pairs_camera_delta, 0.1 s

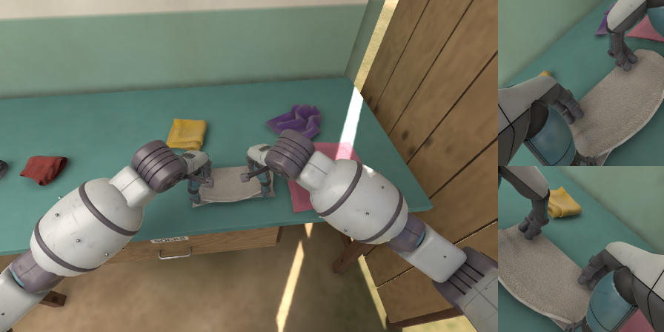R 33 41 749, 2 64 76, -31 -73 62, 70, tips 21 12 153, 30 103 155, 6 103 155. L -145 60 734, -1 65 76, -13 75 -64, 71, tips 21 -13 153, 30 -104 155, 6 -104 155. Base. Head -6 52. Camera 1450, 0 -62 -78

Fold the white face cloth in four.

R: position x=+1 y=+10 z=-7 rotation rx=-0.1 ry=+0.0 rz=+0.0 grip=+1 thumb thumb_x=+0 thumb_y=+0 thumb_z=+0 index index_x=+0 index_y=+0 index_z=+0 middle middle_x=+0 middle_y=-1 middle_z=+0 | L: position x=+1 y=+9 z=-8 rotation rx=-0.1 ry=+0.0 rz=+0.0 grip=+1 thumb thumb_x=+0 thumb_y=+0 thumb_z=+0 index index_x=+0 index_y=+0 index_z=+0 middle middle_x=+0 middle_y=+0 middle_z=+0 | base forward=+0 left=+0 turn_left=+0.0 | head pan=+0.1 tilt=-0.1
